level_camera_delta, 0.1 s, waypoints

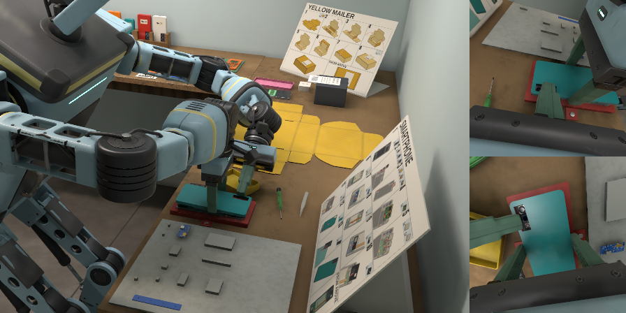R -14 638 973, 1 100 1, -23 1 -97, 77. L 44 632 999, -26 55 -80, -96 -2 29, 0. Base. Camera 676, 2 48 88, 100 -4 0

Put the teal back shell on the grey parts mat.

R499499499500501501490 L506492509506495506500 B500500500
